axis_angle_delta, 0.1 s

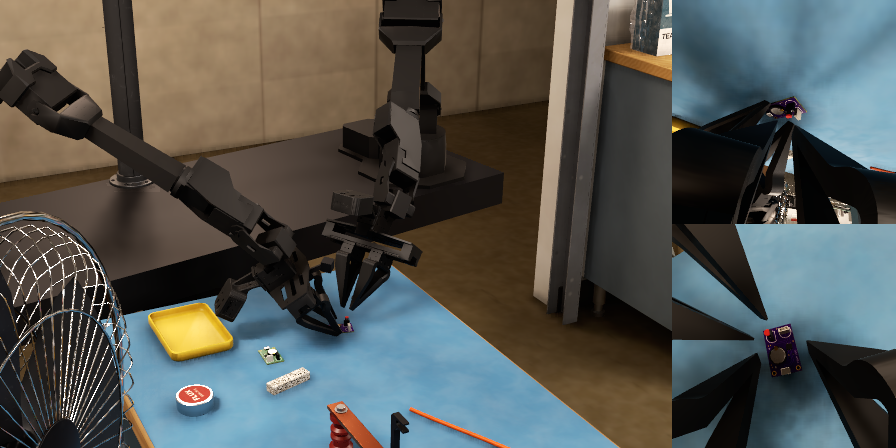R 443 6 12, 22 52 -83, 90 -44 -3, 40. L 444 38 40, 20 -60 -78, 95 32 -1, 14. Camera 1478 -709 698, -75 53 -39, 58 82 0

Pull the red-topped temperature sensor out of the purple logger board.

right position: 0.0 0.0 0.0; rotation: -0.79 -0.61 0.02 0.1; gripper: 3.7
